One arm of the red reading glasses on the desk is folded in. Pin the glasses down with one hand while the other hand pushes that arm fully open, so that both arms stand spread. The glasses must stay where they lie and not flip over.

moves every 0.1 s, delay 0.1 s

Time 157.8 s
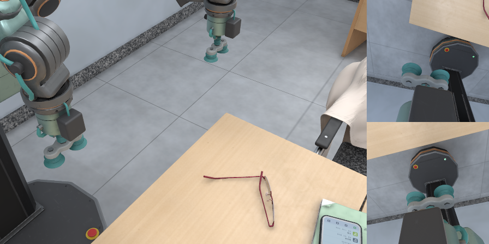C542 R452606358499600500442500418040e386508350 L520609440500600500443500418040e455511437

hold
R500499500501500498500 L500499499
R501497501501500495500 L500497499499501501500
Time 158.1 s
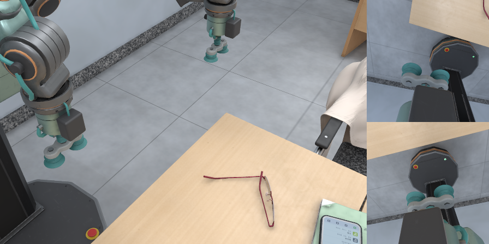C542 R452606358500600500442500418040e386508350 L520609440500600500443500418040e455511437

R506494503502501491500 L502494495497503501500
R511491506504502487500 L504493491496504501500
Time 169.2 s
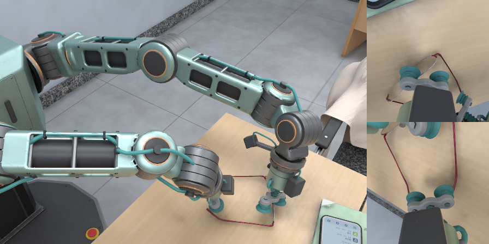C542 R518657376526588540493543410040e424600351 L547661370482594472421469447040e490606431

R500510506
R500509501
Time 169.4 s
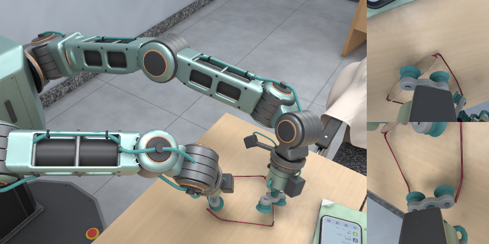C542 R518659378526588540493543410040e424601353 L547661370482594472421469447040e490606431

R500507497
R499504494
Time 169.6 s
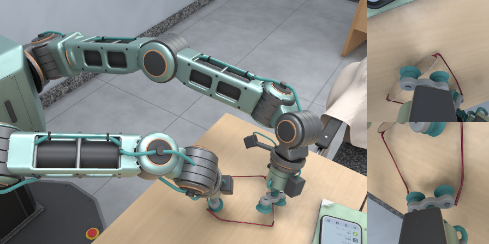C542 R518660378526588540493543410040e424602352 L547661370482594472421469447040e490606431

R499501491
R498500490
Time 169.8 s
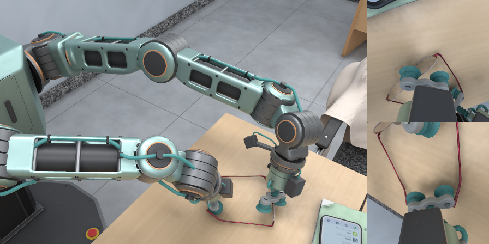C542 R518661377526588540493543410040e424602352 L547661370482594472421469447040e490606431

R498500491
R499500493
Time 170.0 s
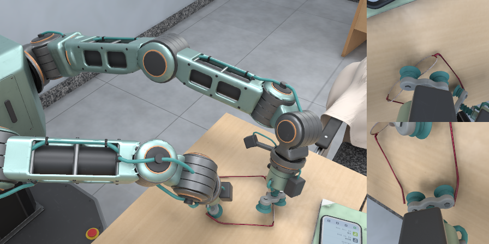C542 R518661374527588540493543410040e424602350 L547661370482594472421469447040e490606431

R500500494
R500500496
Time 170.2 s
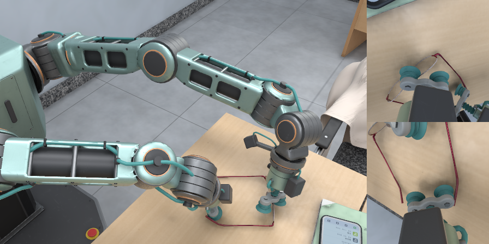C542 R518661373527588540493543410040e424602349 L547661370482594472421469447040e490606431

hold
hold
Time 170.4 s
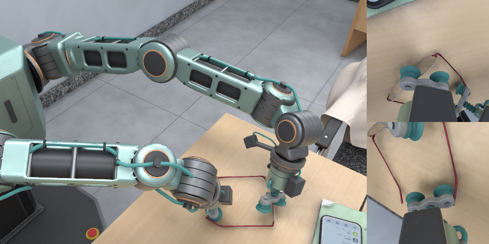C542 R517661372526588540493543410040e424602349 L547661370482594472421469447040e490606431

hold
R500500502 L500500500
R500497504 L500499500
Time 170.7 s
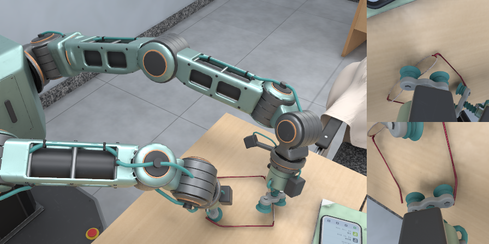C542 R517661372526588540493543410040e424602349 L547661370482594472421469447040e490606431

R501490506 L501493500
R500482505 L501487501
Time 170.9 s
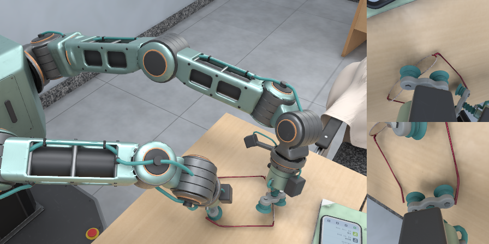C542 R518660373526588540493543410040e424601349 L547660370481594472421469447040e490606431

R498478502 L501480503
R495476498 L500475505
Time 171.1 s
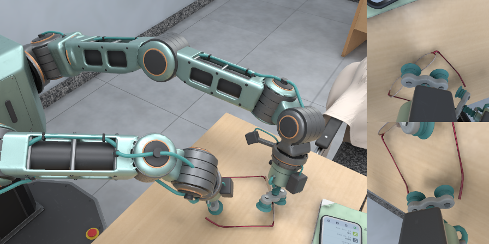C542 R518656374526588540493543410040e423600350 L548657371481594472421469447040e490606432

R492471495 L500470508
R488468493 L501467512
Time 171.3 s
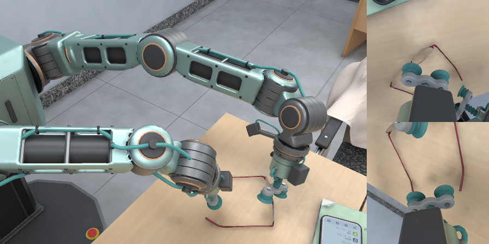C542 R516651374527588540493543410040e422597350 L548652372481594472421469447040e490604433

R484463491 L501463517
R480461489 L501460521
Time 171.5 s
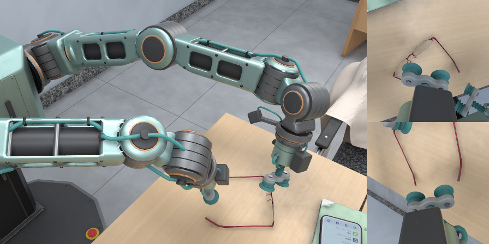C542 R514644372527588540493543410040e420592348 L548645375481594472421469447040e490600434

R477462487 L501460525
R475466486 L502465526
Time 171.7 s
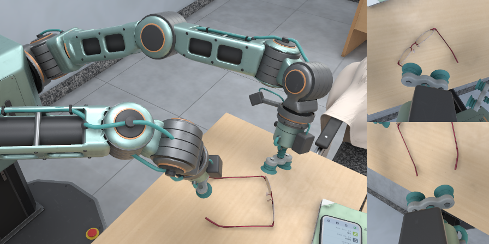C542 R509635370527588540493543410040e415585345 L548636379481594472421469447040e489595438

R477473487 L502472524
R481479489 L502479520
